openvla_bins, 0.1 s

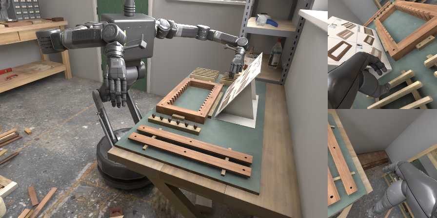R -155 -46 808, -5 88 47, 20 47 -86, 96, tips 15 -12 123, 21 106 124, 4 106 125, -13 107 122, -28 104 102. L 443 -215 1439, -10 92 38, 39 -31 87, 28, tips 15 -25 125, 24 -69 125, 6 -68 125, -10 -40 66, -22 -39 60. Base. Camera 1333, 5 -88 -47

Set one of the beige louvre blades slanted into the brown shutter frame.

128 128 128 128 128 128 255 128 128 128 128 128 128 128 128 128 128 128 128 128 128 128 128 129 129 128 128 128 75 128 128 128 128 128 128 128 128 128 128 128 128 128 128 128 128 128 128
